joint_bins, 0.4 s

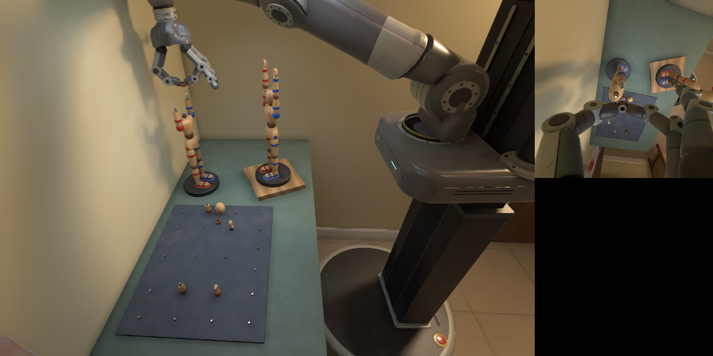R joints 2 59 -53 44 5 115 98, 723 -243 395, -4 4 -100, -99 -14 4, 11, tips 0 -20 158, 30 94 177, 0 14 159, -30 97 176. Torso joints 821. Base. Camera 432 596 692, 4 -77 -63, -100 -2 -4

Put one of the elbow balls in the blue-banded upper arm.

135 135 130 122 132 124 128 0 128 128 128 128 128 128 128 128 128 128 128 128 128 128 128 128
